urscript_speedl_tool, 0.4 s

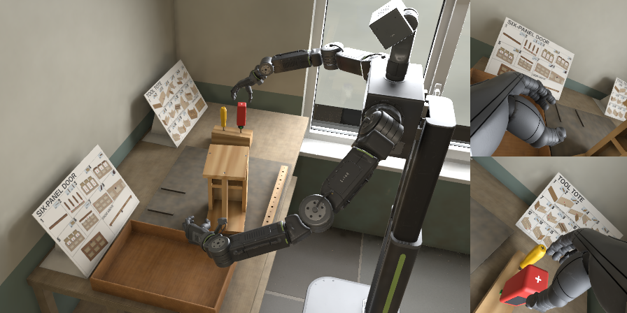R 46 1061 1924, -6 100 -5, -96 -5 27, 62, tips 12 2 104, 18 77 105, 4 77 105, -10 77 102, -23 78 91. L -102 1073 1127, 9 34 94, 100 0 -9, 35, tips 13 -15 104, 20 -62 105, 5 -63 105, -8 -34 55, -18 -33 50. Base. Camera 2134, 1 58 81, 100 -2 0

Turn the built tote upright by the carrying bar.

speedl(in_tool([0.000, -0.002, 0.001, 0.00, -0.01, 0.00]), a=5) # right
rq_move(58) # right
set_thumb([0.000, 0.000, 0.000]) # right
set_index([0.000, 0.000, 0.000]) # right
set_middle([0.000, 0.000, 0.000]) # right
set_ring([0.000, 0.000, 0.000]) # right
set_little([0.000, 0.000, 0.000]) # right
speedl(in_tool([-0.001, -0.002, 0.000, 0.00, 0.01, 0.00]), a=5) # left
rq_move(146) # left
set_thumb([0.000, 0.000, 0.000]) # left
set_index([0.000, 0.000, 0.000]) # left
set_middle([0.000, 0.000, 0.000]) # left
set_ring([0.000, 0.000, 0.000]) # left
set_little([0.000, 0.000, 0.000]) # left
set_base([-0.032, -0.155, 0.001])
